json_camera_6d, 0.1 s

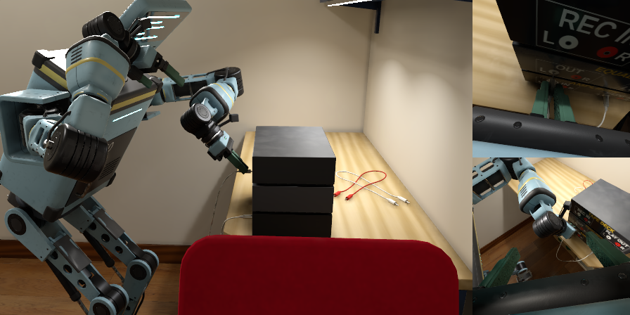R -191 -198 1119, 52 41 75, 81 6 -59, 110. L 22 33 1295, 68 71 18, -8 31 -95, 11. Base. Camera 551, -1 -95 -32
{"right": {"position": [-0.191, -0.198, 1.119], "rotation": [0.288, -0.910, 0.299, 0.807, 0.062, -0.588], "gripper": 0.110}, "left": {"position": [0.022, 0.033, 1.295], "rotation": [0.730, -0.629, -0.268, -0.076, 0.314, -0.946], "gripper": 0.011}, "base": [0.000, 0.000, 0.000]}

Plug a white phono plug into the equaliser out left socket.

{"right": {"position": [-0.192, -0.198, 1.119], "rotation": [0.288, -0.910, 0.299, 0.807, 0.062, -0.588], "gripper": 0.110}, "left": {"position": [0.027, 0.033, 1.295], "rotation": [0.729, -0.630, -0.269, -0.078, 0.314, -0.946], "gripper": 0.000}, "base": [0.000, 0.000, 0.000]}
